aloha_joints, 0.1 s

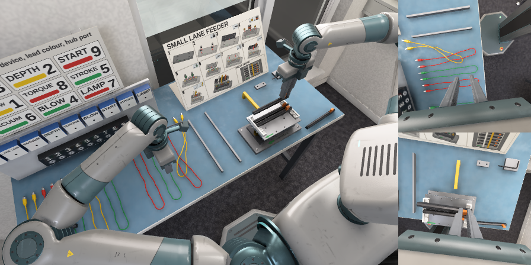R joints 116 54 -105 123 -74 87 67, 488 -274 1034, 0 -1 -100, -1 -100 1, 13. L joints 106 58 -90 130 105 -95 -17, 450 278 1039, 0 0 -100, -100 0 0, 32. Torso joints 674. Base. Camera 96 315 1775, 47 -23 -85, -50 -87 -4
[1.856, 1.014, -1.569, 2.263, 1.840, -1.660, -0.305, 0.25, 2.030, 0.948, -1.840, 2.152, -1.296, 1.526, 1.172, 0.10, 0.674, 0.000, 0.000, 0.000]

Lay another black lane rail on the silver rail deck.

[1.856, 1.015, -1.569, 2.264, 1.840, -1.659, -0.305, 0.25, 1.992, 0.949, -1.850, 2.173, -1.335, 1.492, 1.192, 0.00, 0.674, 0.000, 0.000, 0.000]
